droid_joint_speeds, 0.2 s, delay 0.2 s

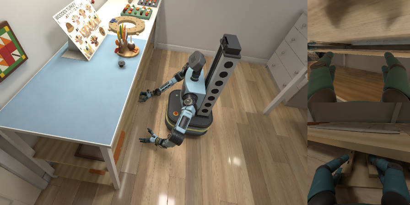R joints 9 34 -49 68 -132 -23 -99, 537 -196 36, 89 38 -23, 39 -92 0, 43, tips 19 -30 131, 19 30 131, -19 49 131, -19 -45 132. L joints 59 71 -137 100 90 56 -110, 391 311 91, 86 -40 -31, 42 91 0, 112, tips 19 66 131, 19 -66 131, -19 -66 131, -19 66 131. Torso joints 31. Base. Camera 315 1089 1468, 3 -66 -75, -99 -14 8

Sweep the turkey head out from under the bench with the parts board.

[0.04, 0.02, -0.06, 0.01, -0.03, 0.00, 0.06, 0.61, 0.000, 0.000, 0.000, 0.000, 0.000, 0.000, 0.000, 0.000, 0.000, 0.000, 0.000, 0.000, 0.00, 0.00, 0.00, 0.00, 0.00, 0.00, 0.00, 0.00, 0.000, 0.000, 0.000, 0.000, 0.000, 0.000, 0.000, 0.000, 0.000, 0.000, 0.000, 0.000, 0.000, 0.000, 0.000, 0.00]
